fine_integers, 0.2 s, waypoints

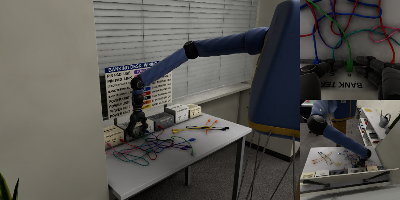R 857 -166 32, 4 1 -100, 42 91 2, 25, tips 0 -24 158, 15 23 160, -15 23 160. Camera 117 1081 721, 44 -85 -29, -89 -45 -2
85740,-16618,3221,6605,30338,244,2527,0,-2440,15849,1517,2337,16018,-1517,2339,16007

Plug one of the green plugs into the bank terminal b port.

84615,-16303,4732,6344,30411,262,2835,0,-2729,15953,1517,2237,16018,-1517,2486,16004
